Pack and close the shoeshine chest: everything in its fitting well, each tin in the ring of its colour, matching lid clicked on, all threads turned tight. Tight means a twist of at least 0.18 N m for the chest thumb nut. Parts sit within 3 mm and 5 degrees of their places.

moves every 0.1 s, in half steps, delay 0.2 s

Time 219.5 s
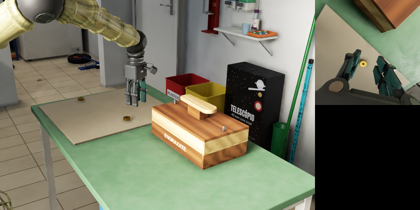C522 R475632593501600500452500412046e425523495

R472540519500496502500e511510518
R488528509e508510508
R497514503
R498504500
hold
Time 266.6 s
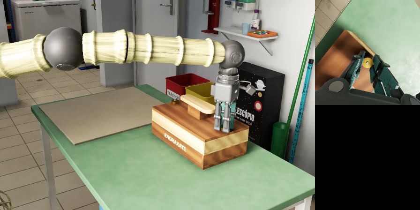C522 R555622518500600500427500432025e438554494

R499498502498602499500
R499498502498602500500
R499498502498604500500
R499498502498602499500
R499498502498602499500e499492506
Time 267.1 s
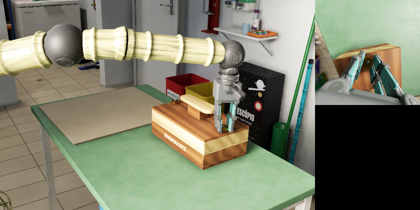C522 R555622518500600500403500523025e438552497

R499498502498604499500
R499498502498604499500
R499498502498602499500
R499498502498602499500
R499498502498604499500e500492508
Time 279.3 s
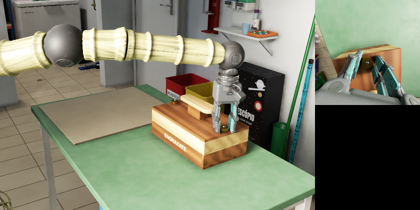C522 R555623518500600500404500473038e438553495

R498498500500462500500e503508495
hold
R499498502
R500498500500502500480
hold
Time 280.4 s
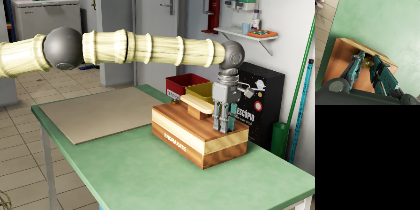C522 R555623518500600500425500434025e438555494

R499500502498600500500
R499500502498600499500e499492504
R498500500498602499500
R498500500498602500500
R498500500498600500500
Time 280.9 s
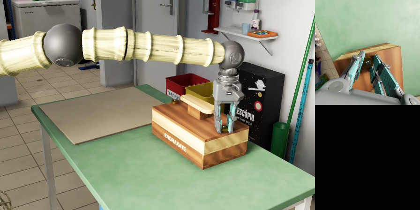C522 R555623518500600500404500526025e438552496

R498500500498600500500
R498500500498602499500e501492506
R500500500498602499500
R500500500498602500500
R500500500498602500500
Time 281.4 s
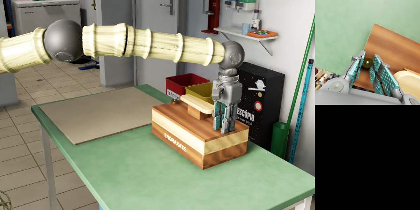C522 R555623518500600500466500594025e438550499

R500500500498602499500e500490508
R500500500498600499500
R500500500498602500500
R500500500496602501500
R500500500496600501500e497494513
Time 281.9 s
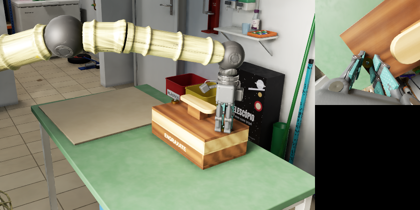C522 R555623518500600501558499581025e437547502

R498498500496600499500
R498498500498600500500
R500498500498602500500
R498498500498602500500
R498498500496598501500e497494515
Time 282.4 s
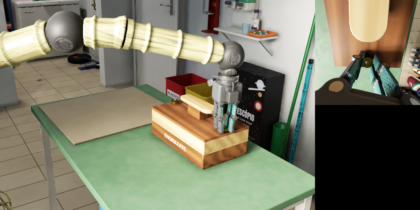C522 R555623518500600501600500509025e437545506

R498498500496578501500
R498498500498554500500
R498498500500528500500
R498498500500510500500
hold
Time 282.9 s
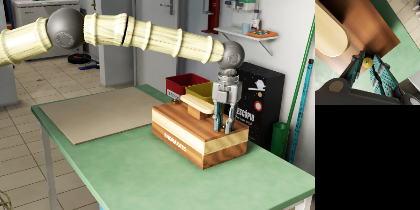C522 R555623518500600500587500450025e437544508

hold
R498498500500502500517
hold
hold
hold
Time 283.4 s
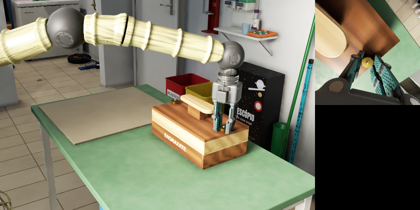C522 R555623517500600500586500449042e437543508

hold
hold
R500484500
R500464500
R499442502
R495428503498500500540
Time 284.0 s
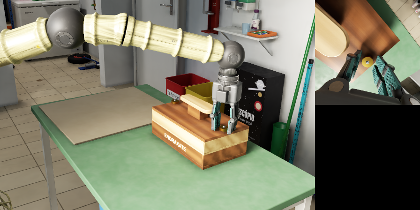C522 R556620517500600500586500449042e437543509

R481420505498500500540
R465420507500500500540
R446422507500502500528e453414468
R434428510e446412464
R441436512
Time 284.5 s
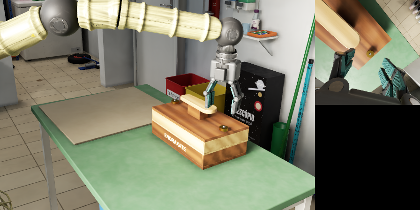C522 R550602519500600500586500449087e429527506

R455444511
R475458506
R486470503
R496486501
hold
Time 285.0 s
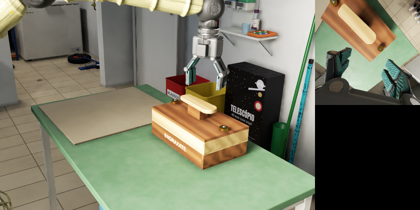C522 R538587521500600500586500448090e420513502

hold
hold
hold
hold
hold
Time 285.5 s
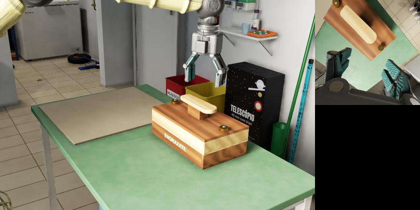C522 R538586521500600500585500448090e420513502

R498498500
hold
hold
hold
hold
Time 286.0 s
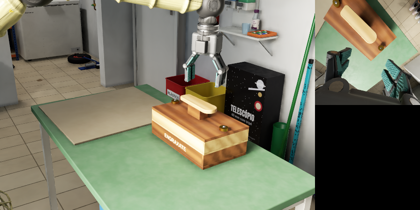C522 R538586521500600500585500448090e420513502

done
